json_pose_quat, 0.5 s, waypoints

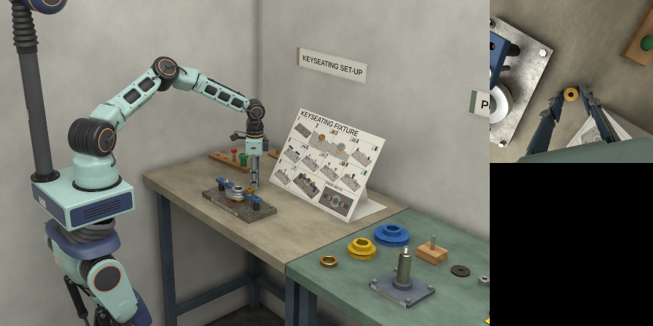R 641 -18 25, 0 0 -100, 71 70 0, 40. Base. Camera -692 -1642 988, 57 72 -39, 78 -62 -1
{"arm": {"position": [0.641, -0.018, 0.025], "rotation": [0.002, 0.387, 0.922, 0.002], "gripper": 0.040}, "base": [0.000, 0.000, 0.000]}

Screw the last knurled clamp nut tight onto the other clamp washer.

{"arm": {"position": [0.641, -0.019, 0.025], "gripper": 0.021}}
